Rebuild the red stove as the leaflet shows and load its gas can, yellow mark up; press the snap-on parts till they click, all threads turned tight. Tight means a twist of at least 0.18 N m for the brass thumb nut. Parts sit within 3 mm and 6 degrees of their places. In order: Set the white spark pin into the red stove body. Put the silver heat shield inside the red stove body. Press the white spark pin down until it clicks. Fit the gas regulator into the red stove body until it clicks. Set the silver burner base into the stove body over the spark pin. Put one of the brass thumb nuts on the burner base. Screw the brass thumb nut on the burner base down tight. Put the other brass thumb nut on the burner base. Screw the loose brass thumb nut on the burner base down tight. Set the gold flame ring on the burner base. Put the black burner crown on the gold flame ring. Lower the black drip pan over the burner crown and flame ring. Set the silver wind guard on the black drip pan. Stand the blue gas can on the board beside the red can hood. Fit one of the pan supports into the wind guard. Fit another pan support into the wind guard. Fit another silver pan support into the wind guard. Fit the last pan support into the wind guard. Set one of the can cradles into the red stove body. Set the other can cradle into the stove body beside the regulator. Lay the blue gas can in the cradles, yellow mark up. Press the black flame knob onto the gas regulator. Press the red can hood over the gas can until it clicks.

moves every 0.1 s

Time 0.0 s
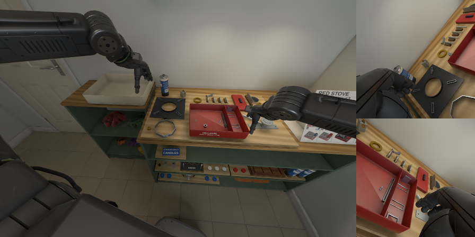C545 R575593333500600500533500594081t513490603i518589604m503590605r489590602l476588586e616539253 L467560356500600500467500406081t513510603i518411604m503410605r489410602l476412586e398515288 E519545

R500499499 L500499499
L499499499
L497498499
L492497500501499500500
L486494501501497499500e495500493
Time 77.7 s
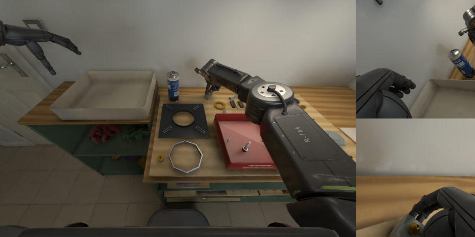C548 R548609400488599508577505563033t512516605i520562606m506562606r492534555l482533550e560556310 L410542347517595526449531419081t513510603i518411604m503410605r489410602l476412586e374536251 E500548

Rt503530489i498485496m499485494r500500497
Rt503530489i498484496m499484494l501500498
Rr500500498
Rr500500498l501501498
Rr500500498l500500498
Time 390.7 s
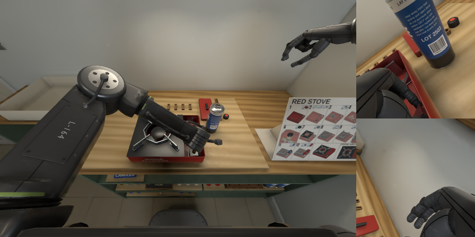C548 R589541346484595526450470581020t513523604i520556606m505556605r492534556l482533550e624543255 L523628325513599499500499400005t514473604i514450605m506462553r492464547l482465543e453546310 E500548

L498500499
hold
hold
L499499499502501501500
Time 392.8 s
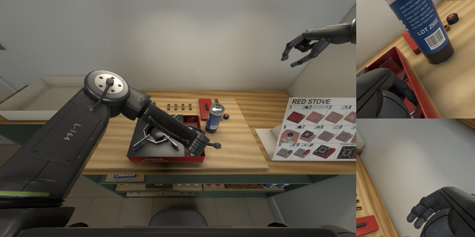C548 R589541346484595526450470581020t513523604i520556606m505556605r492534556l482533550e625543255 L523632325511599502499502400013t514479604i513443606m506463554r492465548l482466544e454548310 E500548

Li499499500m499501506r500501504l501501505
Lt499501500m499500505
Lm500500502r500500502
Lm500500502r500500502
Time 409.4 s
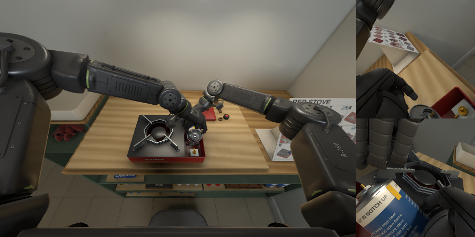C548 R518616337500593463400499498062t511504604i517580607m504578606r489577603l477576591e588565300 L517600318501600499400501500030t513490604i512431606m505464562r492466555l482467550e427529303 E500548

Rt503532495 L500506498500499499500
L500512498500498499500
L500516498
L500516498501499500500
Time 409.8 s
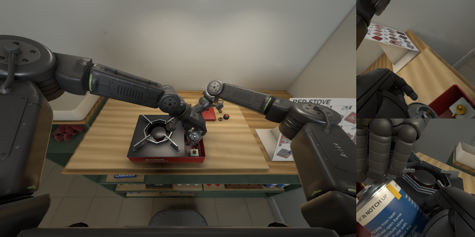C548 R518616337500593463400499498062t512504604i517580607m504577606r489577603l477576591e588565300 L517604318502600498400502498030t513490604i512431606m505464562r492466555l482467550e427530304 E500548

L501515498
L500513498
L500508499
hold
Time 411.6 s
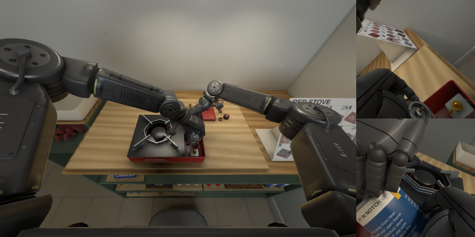C548 R518616337500593463400499498062t512504604i517579607m504578606r489577603l477576591e588565300 L517608318502600499400502498020t513484605i512438606m505464562r491466556l482467550e429531305 E500548

Lt500499499i500503499
Lt500494498i501507498m500500499r500500499l500500499
Lt501489497i502511497m500500498r501500497l500500498
Lt501487497i502512497m500500497l501500498
Lm500500497l501500498
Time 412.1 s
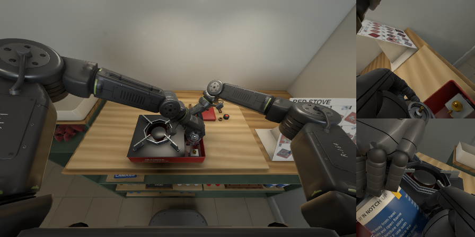C548 R518616337500593463400499498062t513504605i517580607m504578606r489577603l477576591e588565300 L517608318502600499400502498018t513482604i513441605m505464560r492466553l482467549e429531305 E500548

Rt503532495m499490499r501494500 Lm500500497r500500498l501500498
Lm500500497r500500498
Lt501490498i501509498r500500498l500500498
Lt500491499i500507499m500500497r500500498l500500498
Lr500500498
R500499499t501525497i501495500m500492499r500496500 Lm500500498r500500498l500500498
Rt500508500i500499500m500497500r500499500 Lt501493499i501506499m500499498
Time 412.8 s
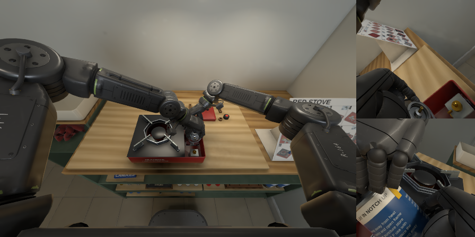C548 R518616337500593463400499498062t513504605i517580607m503578605r489577603l477576591e588565300 L517608318502600499400502498018t512482605i513441605m505464555r492466549l482467545e429531305 E500548

Rt500499500i500501500m500501500r500501500 Lt501495499i501505499m500499500r499499499l500499499
Rt500499500i500501500m500502500r500502500l500501499 Ll500499500
Rt500499500m500502500r500503500l500502499 Li500505499m500500502r499499500
Rt500499500i500501500m500503500r500503500l500503499 Lr500499501l500500501
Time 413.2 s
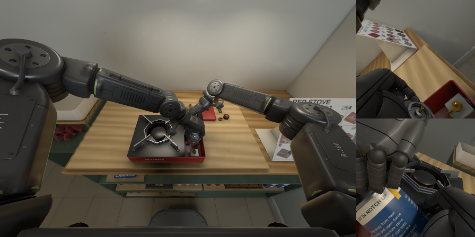C548 R518616337500593463400499498066t513501604i517581607m503580606r489579603l478576591e588565300 L517608318502600499400502498019t513483604i513440605m505463555r491465549l482466544e429531305 E500548

Rt500498500m500503500l499505498
Rm500501500
hold
Rl500502499
hold
R499495500
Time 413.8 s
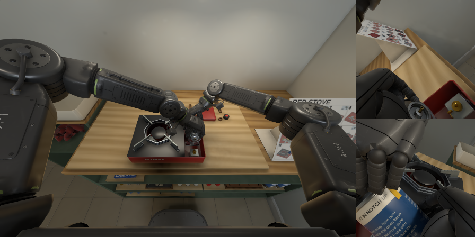C548 R518616337500593463400499498069t513500604i517581607m503581606r489581603l478578591e588565300 L517608318502600499400502498019t513483604i512440605m505463556r492465550l482466545e429531305 E500548

R499489502 L499500498
R499485504t500499500i500501500l499504499 L499502497501501500500
R499484505t500496500i500504499r500501500l499504498 L499504496503502500500
R499484505i501506499m501500500e494491504 L500507495506501500500
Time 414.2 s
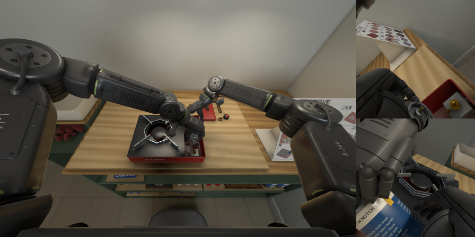C548 R518611339500593463400499498072t513497604i517583606m503581606r489581603l477581589e587563301 L517609317502600501400502499019t513483604i512440605m505463556r492465550l482466545e429531305 E500548

R499484505t500498500e493488505 L500509495509500500500e516482497
R500484505i501502500l500500501e493486505 L500512496511499500500e523477496
R500485504t500501500i500499500e494488504 L500513493511501500500e523481496
R500489503i500498500l500500501 L499515489510502501500e505506503
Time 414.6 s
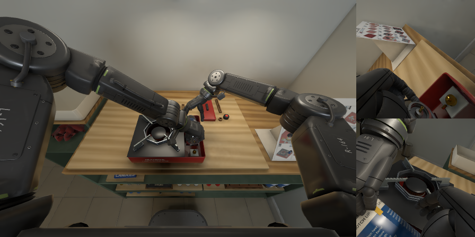C548 R518606341500593463400499498074t513497604i518585606m504581606r489581603l477580590e586559302 L517614317502599513400502499019t513483604i512440605m505463556r492465550l482466545e435524304 E500548

Ri500497500m500501500l500501500 L499515490510502500500e484534509
Ri500497500 L499515494511500500500e476548511
L498514498512499499500e479549509
L498513498512499500500
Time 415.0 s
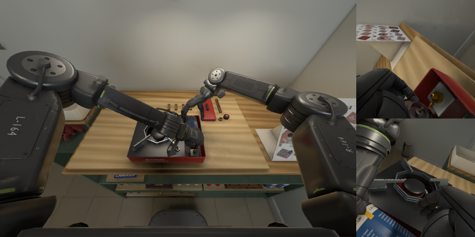C548 R518605342500593463400499498072t513497604i518581606m503582606r489581603l477581589e586558302 L517619315502597525400502500019t513483604i512440605m505463556r492465550l482466545e430537306 E500548

L500511497511500500500
L500509497509500500500
L500508498507500499500
hold
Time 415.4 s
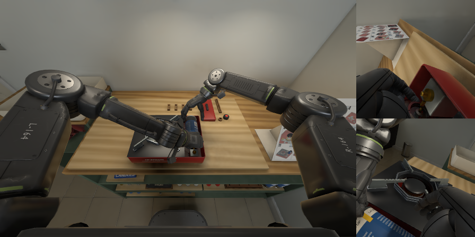C548 R518606342500593463400499498072t513497604i518581606m503582606r489581603l477581589e585558302 L517623315502594535400502500019t513483604i512440605m505463556r492465550l482466545e427547308 E500548

hold
hold
hold
L500502498502500501500
L500504498504500502500
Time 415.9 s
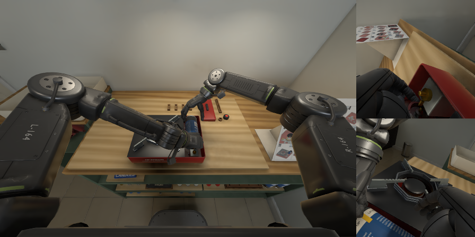C548 R518606342500593463400499498072t513497604i518581606m503582606r489581603l477581589e586558302 L517623315502593536400502500019t513483604i512440605m505463556r492465550l482466545e427548308 E500548

L500506498505500501500
L500506499506500501500t499494499
L499506499505500500500
L499505499504500500500
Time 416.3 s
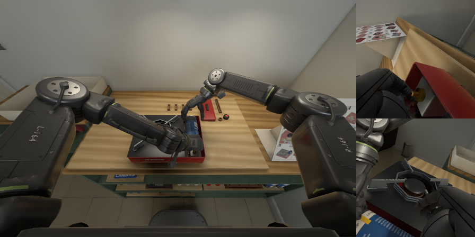C548 R518606342500593463400499498072t513497604i518581606m503582606r489581603l477581589e586558302 L517626315501591542400501500019t513483604i512440605m505463556r492465550l482466545e428552308 E500548

L499503499503500500500
hold
L500501499i501506499
L499501499501500500500t500493499i501507499
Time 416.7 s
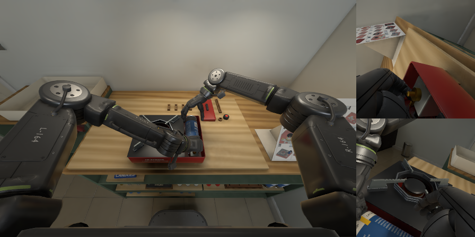C548 R518606342500593463400499498072t513497604i518581606m503582606r489581603l477581589e585558302 L517626315501590544400501500018t512482604i512440605m505463556r492465550l482466545e427554308 E500548

Lt500492499i501509499m500500499r500500499l500500499
Lt500491498i501510498m500499498r500500498l500499498
Lt500490498i501511498
Lt501488497i502511497m500499498r500499498
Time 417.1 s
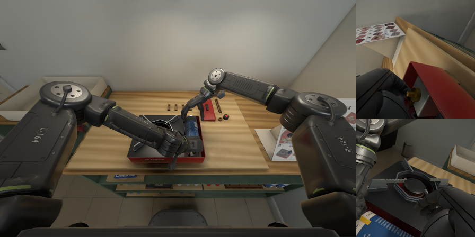C548 R518606342500593463400499498072t513497604i518581606m503582606r489581603l477581589e585558302 L517626315501589545400501501018t512482604i513441605m505462554r492464548l482465543e427554308 E500548

Lt501494499i501506499m500501500r500500499
Lt500500501i500499500m500501501r500500501l500501501
Lt500501500
Lt500502500i500498500
Lt500502500i500498500
Lt500502500
Lt500501500i500499500
hold
hold
Lr500501500
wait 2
R499491502 Lr500500499
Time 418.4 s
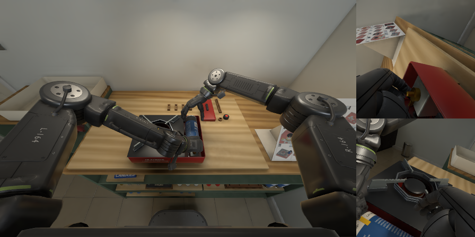C548 R518606342500593463400499498072t513497604i518581606m503582606r489581603l477581589e585558302 L517626315501589545400501500022t512485605i513437606m505463555r492465549l481466544e427554308 E500548

R499483505
R499474509
R499470511e488479506 Le500500501
R499470510e487477506
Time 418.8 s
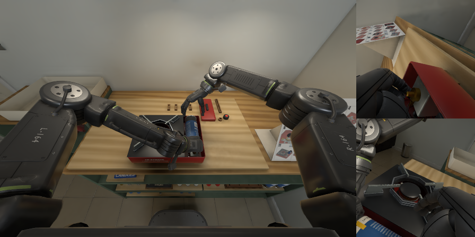C548 R517599345500593463400499498072t513497604i518581606m503582606r489581603l477581589e583555303 L517627315501589545400501500022t512485605i513437606m505463555r492465549l481466544e427554308 E500548

R499474509e488478504
R499483505
hold
hold
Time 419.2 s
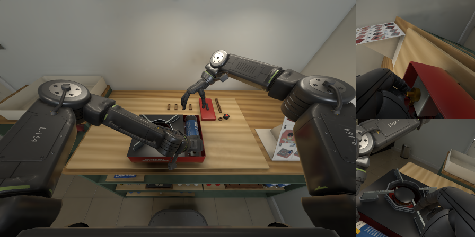C548 R518591347500593463400499498072t513497604i518581606m503582606r489581603l477581589e581548304 L517626315501589545400501500022t512485605i513437606m505463555r492465549l481466544e427553308 E500548

hold
R499499499
hold
Ri500501500
Rt500498500i501503500m500501500r500495500l499500500
Rt500496500i501505500m501504500r500474494l501484503
Rt500494499i502506499m501506500r501456475l504460494
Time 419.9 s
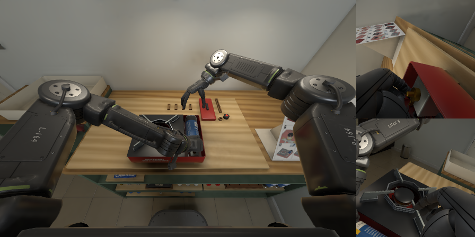C548 R517591347500593463400499498076t513495604i518584606m504583606r489574602l477578591e581548304 L517626315501589545400501500022t512485605i513437606m505463555r492465549l481466544e427553308 E500548

Rt500494499i502505499m502507500r502459457l506452472
Ri501503499r502477462l503469460
Rr501494478l501490467
Rr500500492l500500486
